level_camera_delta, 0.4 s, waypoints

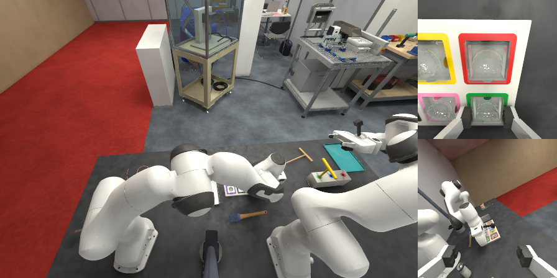R 655 618 526, -100 0 6, 5 43 90, 80. L 314 884 401, 0 100 0, 100 0 10, 39. Camera 1730, 0 76 65, 100 0 0

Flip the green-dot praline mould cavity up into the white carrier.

R500500500 L500500500500500500515
